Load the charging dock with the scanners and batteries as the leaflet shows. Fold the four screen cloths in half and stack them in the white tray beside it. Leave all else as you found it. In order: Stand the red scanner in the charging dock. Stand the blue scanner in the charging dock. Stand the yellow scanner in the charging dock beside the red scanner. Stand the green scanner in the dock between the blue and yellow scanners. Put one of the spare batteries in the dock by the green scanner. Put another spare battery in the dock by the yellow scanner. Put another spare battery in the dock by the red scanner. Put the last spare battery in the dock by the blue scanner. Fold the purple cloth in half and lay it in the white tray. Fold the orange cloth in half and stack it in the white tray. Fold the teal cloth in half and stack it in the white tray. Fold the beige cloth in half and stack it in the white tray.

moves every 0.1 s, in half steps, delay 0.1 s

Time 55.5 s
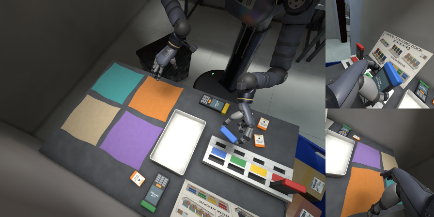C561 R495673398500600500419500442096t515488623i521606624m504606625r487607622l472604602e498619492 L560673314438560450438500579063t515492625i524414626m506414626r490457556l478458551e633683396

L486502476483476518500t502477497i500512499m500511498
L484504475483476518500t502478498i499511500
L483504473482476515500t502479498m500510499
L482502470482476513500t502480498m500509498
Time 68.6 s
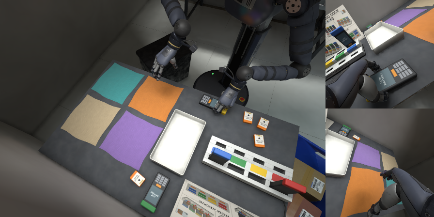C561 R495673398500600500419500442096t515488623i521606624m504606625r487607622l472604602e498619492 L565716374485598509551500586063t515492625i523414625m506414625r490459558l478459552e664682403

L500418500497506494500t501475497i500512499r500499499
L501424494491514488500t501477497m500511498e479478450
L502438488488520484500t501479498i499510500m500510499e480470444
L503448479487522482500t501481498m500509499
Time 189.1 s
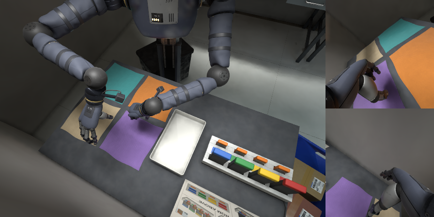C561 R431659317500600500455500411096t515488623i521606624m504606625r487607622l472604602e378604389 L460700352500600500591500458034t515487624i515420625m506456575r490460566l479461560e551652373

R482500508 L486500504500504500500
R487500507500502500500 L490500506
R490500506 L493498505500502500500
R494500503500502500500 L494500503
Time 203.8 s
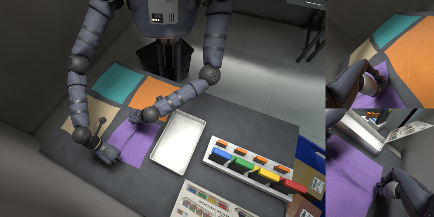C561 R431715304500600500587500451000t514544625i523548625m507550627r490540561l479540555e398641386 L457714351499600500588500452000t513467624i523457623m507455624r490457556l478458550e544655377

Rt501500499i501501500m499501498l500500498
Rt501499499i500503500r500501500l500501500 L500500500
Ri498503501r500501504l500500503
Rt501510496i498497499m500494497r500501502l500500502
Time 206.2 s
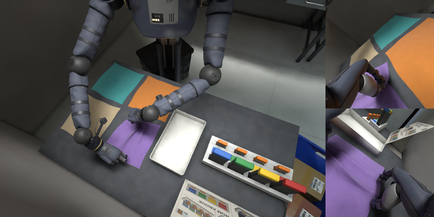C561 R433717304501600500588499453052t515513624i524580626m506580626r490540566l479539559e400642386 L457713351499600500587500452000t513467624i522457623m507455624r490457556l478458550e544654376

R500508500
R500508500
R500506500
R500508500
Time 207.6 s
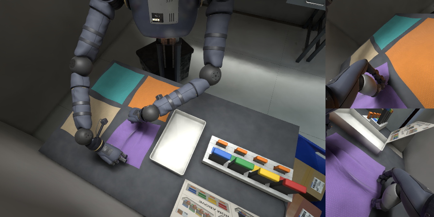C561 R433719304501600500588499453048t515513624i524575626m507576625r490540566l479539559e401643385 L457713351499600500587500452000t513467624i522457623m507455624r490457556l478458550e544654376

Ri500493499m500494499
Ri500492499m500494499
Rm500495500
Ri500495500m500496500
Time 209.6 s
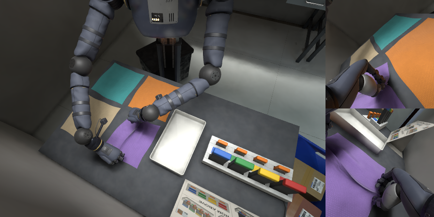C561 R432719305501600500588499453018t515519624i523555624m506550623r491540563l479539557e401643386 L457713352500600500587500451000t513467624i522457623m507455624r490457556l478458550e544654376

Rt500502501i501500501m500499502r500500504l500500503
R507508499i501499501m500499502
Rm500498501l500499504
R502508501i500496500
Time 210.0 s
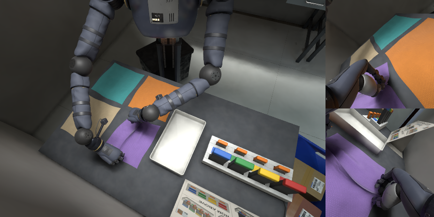C561 R432719304501600500588499453019t515517625i523555625m506548625r491540565l479539558e401643385 L457713351499600500587500451000t513467624i522457623m507455624r490457556l478458550e544654376

Ri500496500
R499508502i500496500
Ri500496500
R499508502t500508499m500501500
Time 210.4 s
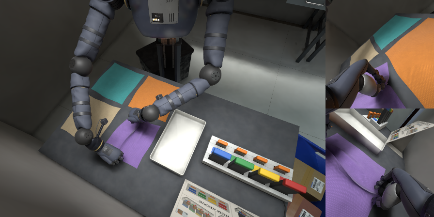C561 R433719304501600500588499453016t515517625i524550625m506547625r491540566l479539560e401643385 L457713351499600500587500452000t513467624i522457623m507455624r490457556l478458550e544654376

R498508504t500513498m500498499r499500499l500500499
Rt501519497i499497498m500496498r500500497l500500498
Rt501522496i498495498m499493497l501500497
Ri498496498r500500497
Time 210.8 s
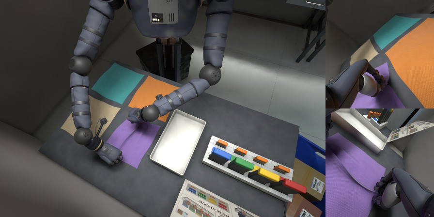C561 R432719305500600500588499453006t515524624i523546624m506544623r490540565l479539558e400643386 L457713351499600500587500452000t513467624i522457623m507455624r490457556l478458550e544654376

R505506498t501515497i499497499r500500497l501500497
Ri499497499r500500497
Rt501514497r500500497l500500498
Rt501514496i499496498r500500497l500500498
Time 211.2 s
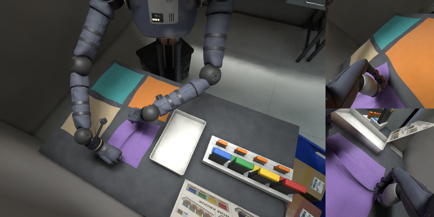C561 R432719305501600500588499453000t515529624i522545624m505542623r491540561l479539555e400643386 L457713351499600500587500451000t513467624i522457623m507455624r490457556l478458550e544654376

Rl500500498
Rm500498498
R499508502t500507498i501506501m501508501r500500501l500500501
R495508504t500494500i503519503m502522503r499500504l500500503
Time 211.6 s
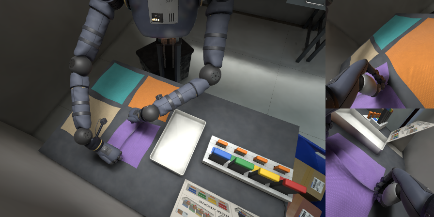C561 R432719305501600500588499453000t515530624i522545624m505543623r491539559l479539553e400643386 L457713351499600500587500452000t513467624i522457623m507455624r490457556l478458550e544654376

R497510505t500486501i502529502m501532503l500499504
Rt500483501i501525501m501523501r500500503
Rt500482501i499523500m500522500r500500502l500500502
Rt500483501i498519499m500516500r500500502l500500502
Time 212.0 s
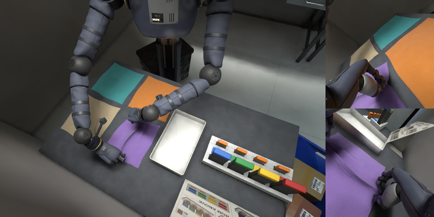C561 R431719305501600499588498453030t515525623i524569625m506570625r490539563l479538557e400643386 L457713351499600500587500452000t513467624i522457623m507455624r490457556l478458550e544654376

R496510503500500500500t500484501i498515499m500513500
Rt500484501r500501501
Rt500484501i500507500m500504500r500501501l501501501
R495510504t500484501i501505500m500502500r500501501
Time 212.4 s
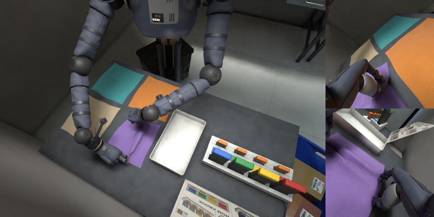C561 R432719305501600499588498453048t515519623i522582624m506583625r490540565l478538559e400643386 L458713351499600500588500452000t513467624i522457623m507455624r490457556l478458550e544654376

Rt500504500i501498501m500498500
Rt501519497i501491500m500491499r500501498l500500498
Rt502531493i500485500m500485498r500500497
Rt503531491i500485498m500486497l501500497
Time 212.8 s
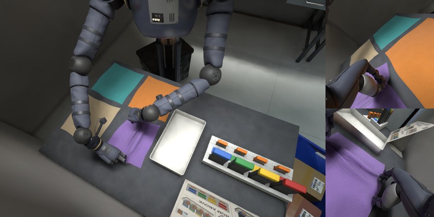C561 R431719305501600499588499453041t515522623i523577624m506579624r490541565l479539558e400643387 L457713351499600500587500451000t513467624i522457623m507455624r490457556l478458550e544654376

Rt502521495i500491499m500491499r500500497l501501497
Rt498474506i501506502m500507503r500500502l500500502
Ri501509502r500500502
Rt498471505i501512502m500508502
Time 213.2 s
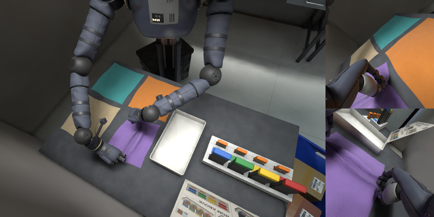C561 R431719305502600499588498453021t516535622i523570624m506572624r490540563l479539557e400643387 L458713351499600500587500452000t513467624i522457623m507455624r490457556l478458550e544654376

Rt499482502i501510501m500505501r500500502
Rt500483501l500500501
Rt500483501
Rt499482501
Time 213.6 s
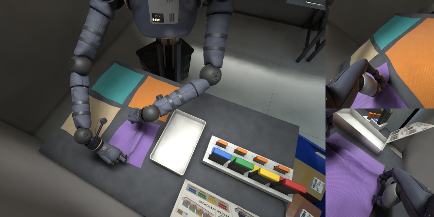C561 R432719305502600499588498453041t515523623i524580626m506577625r490540566l479539559e400643386 L458713351499600500587500452000t513467624i522457623m507455624r490457556l478458550e544654376

Rt499483501i501502500
Rt499484501i500501500
R495510504t499484501m500501500
R496504503i500500499
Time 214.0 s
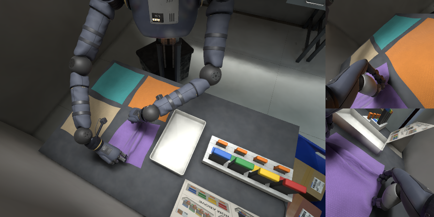C561 R432719305502600499588498453046t515517624i524580626m506578626r490540566l478539560e400643386 L458713351499600500587500452000t513467624i522457623m507455624r490457556l478458550e544654376

R496496503502500501500i500500499
R496488503m500499500
R499480502t501497500i500499500
Rt501509500
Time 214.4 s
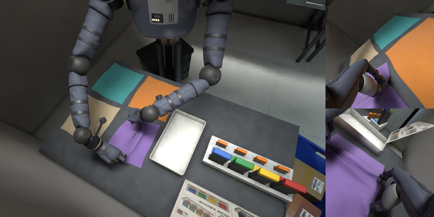C561 R431717305501600500588499453060t514504625i524579625m506578626r490540566l478539560e399642387 L457713351500600500587500451000t513467624i522457623m507455624r490457556l478458550e544654376

R502494501t501512500i500498501
hold
Rt500506500i500499500
R501500498i500495500m500495500
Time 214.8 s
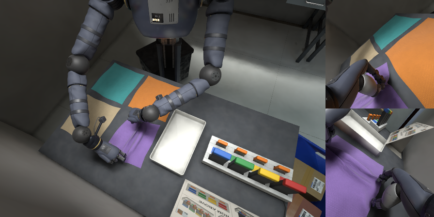C561 R432716305501600500588499453048t515514625i524578626m506578626r490540566l478539560e397642387 L457713351499600500587500451000t513467624i522457623m507455624r490457556l478458550e544654376

R506498497t500510500i500494500m500489500
R514496496t500511500i500494500m500493500
R519496494t500505500i500494500m500494500
R520498493t500505500i500494500m500497500
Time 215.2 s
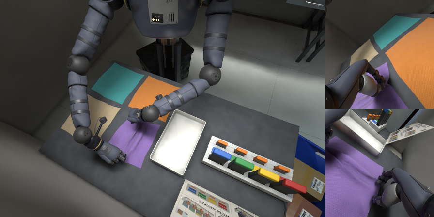C561 R433716305501600500588499453033t515522625i524572626m506569626r490540566l478539560e398642386 L457713351499600500587500452000t513467624i522457623m507455624r490457556l478458550e544654376

R518502492t500508498i499494499m500494499r500500499l500500499
R515504494t500502499i500498499m500499499r499500500l501500500
R511506497t500501500
R503508499m500502500r500500501
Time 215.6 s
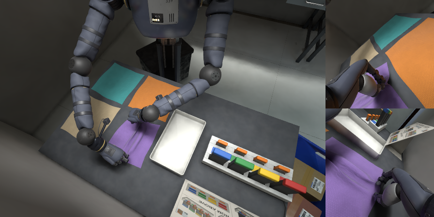C561 R437716303501600500588499453021t515529624i523565625m506565625r490540565l479539559e401642385 L457713351499600500587500452000t513467624i522457623m507455624r490457556l478458550e544654376

R500510500
R500512500
R502512501
R502510501i500500501
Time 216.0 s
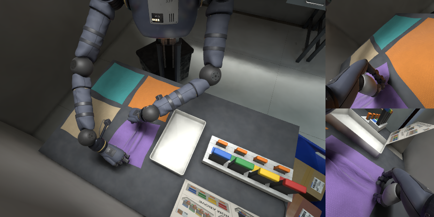C561 R437718303501600500588499453024t515528625i524566625m506566625r490540566l479539560e403642384 L457713351499600500587500452000t513467624i522457623m507455624r490457556l478458550e544654376

R499508502
R499510502
hold
R499512502
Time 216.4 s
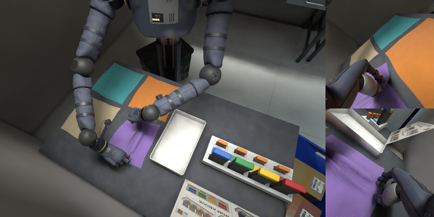C561 R437719303501600499588499453024t515527625i524566626m506566625r490540566l479539560e403643384 L457712351499600500587500452000t513467624i522457623m507455624r490457556l478458550e544654376

hold
Rt500500499
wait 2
Rt500504500i500494499m500496500
Rt500503501i500494500
Rm500496501
Rt500498500i500495500m500496500
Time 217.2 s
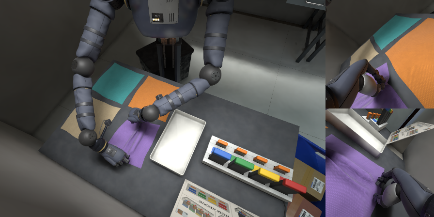C561 R437719303501600499588499453021t515527624i524563625m506564625r490540566l479539560e403643384 L457713351499600500587500452000t513467624i522457623m507455624r490457556l478458550e544654376

Ri500494500m500495500
Ri500494500m500494500
Ri500493499m500495500
Ri500493499m500495500
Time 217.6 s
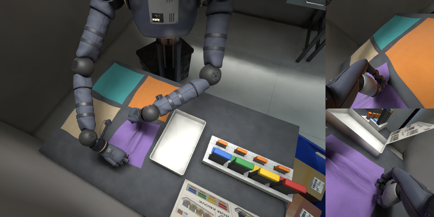C561 R438719303501600499588499453018t515525624i524557626m506558625r490540566l479539560e404643384 L457713351499600500587500452000t513467624i522457623m507455624r490457556l478458550e544654376

R495512504i499498499m500494500
Rm500495500
Rm500494500
Rt500505500i500497500m500498499
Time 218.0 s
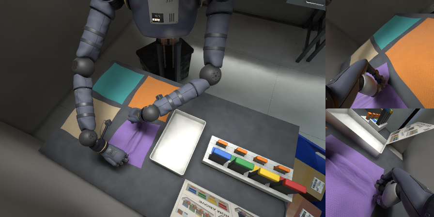C561 R438719302502600499588498453015t515524624i524554625m506554626r490540566l479539560e404643384 L458713351499600500587500452000t513467624i522457623m507455624r490457556l478458550e544654376

Rt500511498i499495499m499496497r500500498l500500498
Rt501517497i499491498m499493496r500500497l500500497
Rt501517496i498491497m499493497
Rm500495498r500500497l501500497
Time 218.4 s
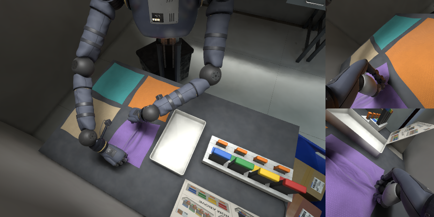C561 R437719303501600499588498453005t515531624i524553626m506549624r490540565l479539558e404643384 L457713351499600500587500452000t513467624i522457623m507455624r490457556l478458550e544654376

Rt501508498i498492497m500496499r500500497
Rl501501498
Ri498492498m500496499r500500497l500500498
Rt501507498m499495499l500500498
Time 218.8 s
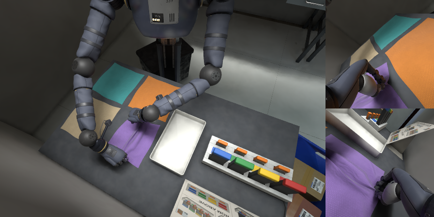C561 R438719302502600499588498453000t515538622i523549625m506546623r490540561l479539555e404643384 L458713351499600500587500452000t513467624i522457623m507455624r490457556l478458550e544654376

Ri498492497m499495498r500501497l500500498
Rt501509497m499495498l500501498
Rr500501498
Rr499501498l500501499
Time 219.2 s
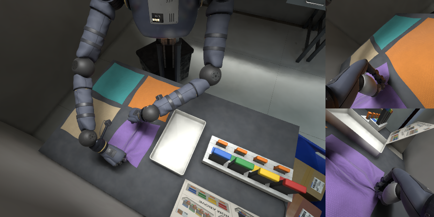C561 R437719302501600499588498453000t515538623i523547625m505544624r490541558l479540553e404643384 L457713351499600500587500452000t513467624i522457623m507455624r490457556l478458550e544654376

Rl500501499
Rr499501499
R497504505m500496498r500502499l500501499
R497498505
R498490504
R499480502
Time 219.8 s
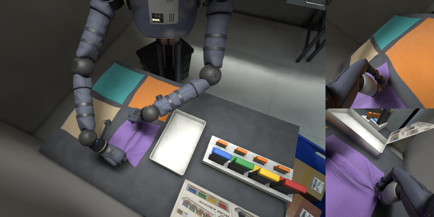C561 R437719303501600500588499453000t515539622i523545624m506544624r490543556l478542551e403643384 L457713351499600500587500452000t513467624i522457623m507455624r490457556l478458550e544654376

R500472500
R500472500i498495498
R500480500
Rt501509497
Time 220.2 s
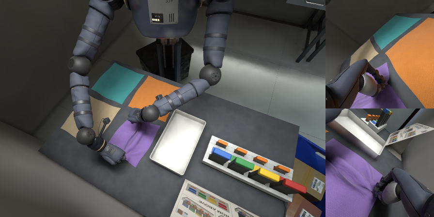C561 R437714303501600500588499453000t515538623i523546624m506544624r490543556l478542551e400641385 L457713351499600500587500452000t513467624i522457623m507455624r490457556l478458550e544654376

Ri499498499m500499498
Rt501510497
hold
Rt501507498i499499499m499500499r500501499
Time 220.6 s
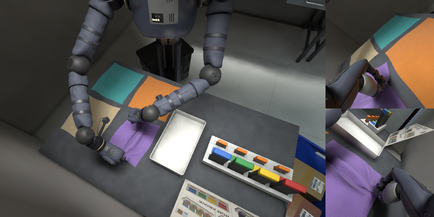C561 R437713303501600500588499453000t515538623i523546624m506545624r490543556l478542551e399641385 L457713351499600500587500452000t513467624i522457623m507455624r490457556l478458550e544654376

Rt501501500i500502500m500502500l500501499
R499500502501500503500t500497500i501507501m500507501r500500501l500500501
R496500503t500489501i503517502m500512501r500496504l501497503
R495500504501500503500t500484501i503524502m501522503r500496507l502496506
R495502504t500486501i501522500m500517501r500498506l501498505
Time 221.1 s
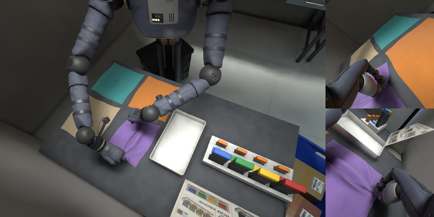C561 R437713303500600500588500453001t514535623i523551626m506552624r490542557l478541552e399640385 L457713351499600500587500452000t513467624i522457623m507455624r490457556l478458550e544654376

R495502504m500513500r500500504
R495502504i499505499r500500502l500500502
R495502504m500503500r500500502l500500502
R495504504t501500500r500500502
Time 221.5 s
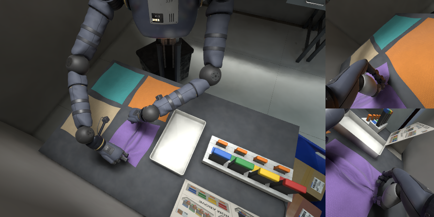C561 R436714304499600500588501453035t514522624i524572626m506571625r490540563l479539557e398640386 L457713351499600500587500452000t513467624i522457623m507455624r490457556l478458550e544654376

R496506503r500500502l500500502
R499506502r500500502
R502508501
R500508500
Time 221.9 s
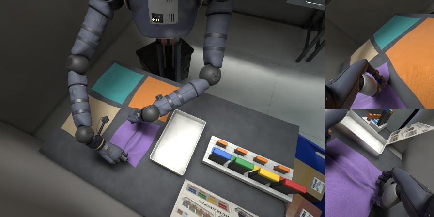C561 R435715305499600500588501453035t515522624i524572625m506572625r490540565l479539559e398641386 L457713351499600500587500452000t513467624i522457623m507455624r490457556l478458550e544654376

R500510500
R500510500
R500512500
R499514502
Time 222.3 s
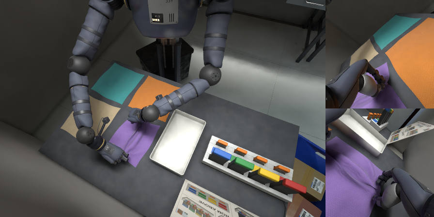C561 R435717305499600500588501453035t515522624i524572625m506572625r490540566l479539559e399642386 L457713351499600500587500452000t513467624i522457623m507455624r490457556l478458550e544654376

R502510501
R502508501
R500506500
R500506500
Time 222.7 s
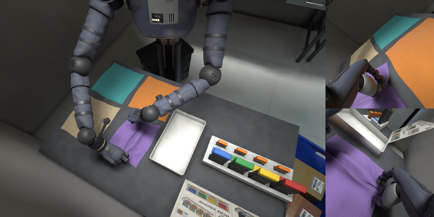C561 R435719305499600500588501453035t515522624i524572625m506572625r490540566l479539559e400643386 L457713351499600500587500452000t513467624i522457623m507455624r490457556l478458550e544654376

hold
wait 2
Rt500505500i500496500m500496500
hold
Rm500496500
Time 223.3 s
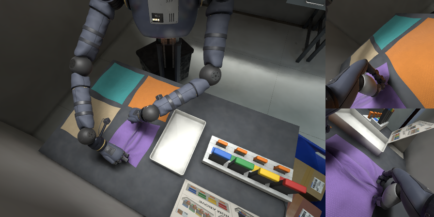C561 R435719305500600500588500453034t515522624i524570625m507570625r490540566l479539559e401643385 L457713351499600500587500452000t513467624i522457623m507455624r490457556l478458550e544654376

Rt500501500i500495500m500495500
Rm500495500
Ri500495500m500495500
Ri499494500m500495500
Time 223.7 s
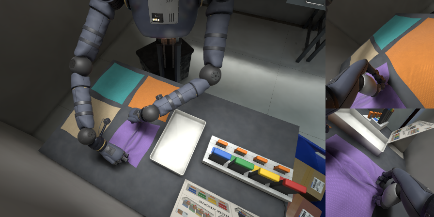C561 R435719304500600500588500453030t515521625i524567626m507565625r490540566l479539559e401643385 L457713351499600500587500452000t513467624i522457623m507455624r490457556l478458550e544654376

Ri499494500m500495500
Ri499493500m500495500
Ri500497499m500495500
Rm500494500
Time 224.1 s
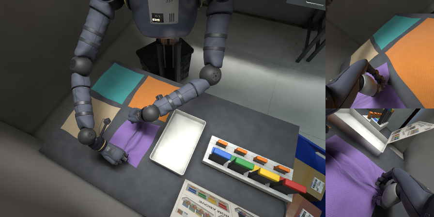C561 R436719304500600500588500453025t515522624i524564627m507560626r490540566l479539559e401643385 L458713351499600500587500452000t513467624i522457623m507455624r490457556l478458550e544654376

Rm500494500
Rt500502500i500498500m500499500
Rt500507499i499496500m499499499r500500499
Rt500512498i499494499m499496498r500500497l501500498
